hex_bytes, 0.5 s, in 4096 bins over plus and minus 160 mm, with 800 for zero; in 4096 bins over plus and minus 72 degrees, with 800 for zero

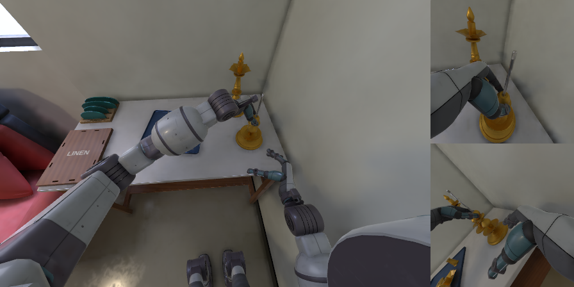R 201 560 290, -66 35 66, 73 8 68, 119, tips 21 -14 152, 30 130 154, 6 130 155. L 184 488 482, 62 79 -5, -5 -2 -100, 21, tips 23 -29 153, 23 -83 155, 9 -56 79. Camera 650, 0 82 57, 100 0 0

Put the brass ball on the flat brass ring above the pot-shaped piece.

80080080080080080000080080080080080080080080080080D8027ED800800800B6C7FE8B380D7E574180E7FF80D84F
